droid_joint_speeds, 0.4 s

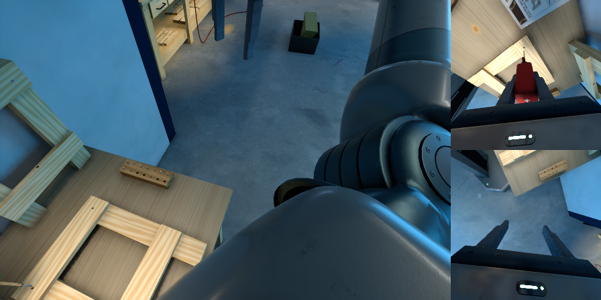R joints 112 69 -85 117 -71 108 -36, 466 -402 527, 0 1 -100, 100 -5 0, 94. L joints 82 67 -96 114 95 -65 -46, 514 317 250, 0 -31 -95, 100 0 0, 42. Torso joints 805. Base. Head -42 54. Camera 109 -49 800, 43 -39 -81, -68 -74 0

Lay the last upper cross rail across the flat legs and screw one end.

[0.00, 0.00, 0.00, 0.00, 0.00, 0.00, 0.00, 0.27, -0.06, 0.01, -0.01, -0.07, -0.01, 0.04, -0.09, 0.75, 0.000, 0.000, 0.000, 0.000, 0.00, 0.00]
